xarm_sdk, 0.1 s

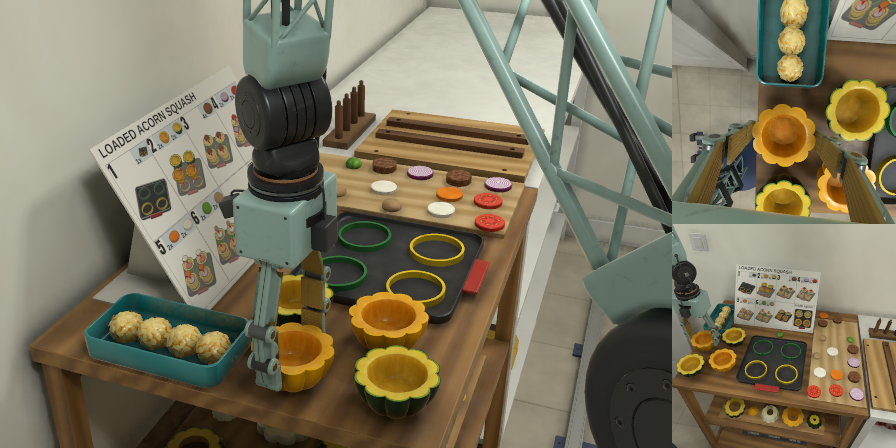R 298 -515 60, 0 -1 -100, -50 -87 0, 111. Base. Camera 299 347 713, -6 -88 -48, -100 7 0
arm.set_servo_cartesian([297.5, -515.2, 59.6, 179.8, -0.2, -29.8])
arm.set_gripper_position(537)
base.move(0.0, 0.0, 0.0)

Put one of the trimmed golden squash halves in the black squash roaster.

arm.set_servo_cartesian([288.2, -520.9, 90.2, 179.8, -0.2, -29.7])
arm.set_gripper_position(515)
base.move(-0.1, -0.1, 0.0)
